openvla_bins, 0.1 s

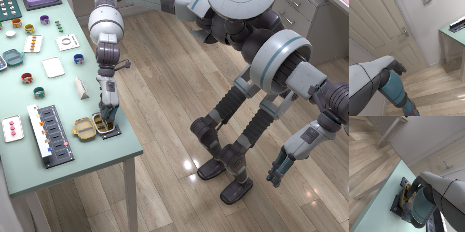R -285 1 1655, -38 72 58, 34 69 -64, 7, tips 24 39 133, 26 78 135, 9 54 92. L 336 147 1203, -4 67 74, 79 -44 44, 119, tips 21 14 152, 30 -130 154, 6 -130 154. Base. Camera 2066, 4 -67 -74

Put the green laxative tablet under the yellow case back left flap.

129 123 123 128 128 128 16 128 128 128 128 128 128 128 128 128 128 128 128 128 128 128 255 128 128 128 128 128 128 128 128 128 128 128 128
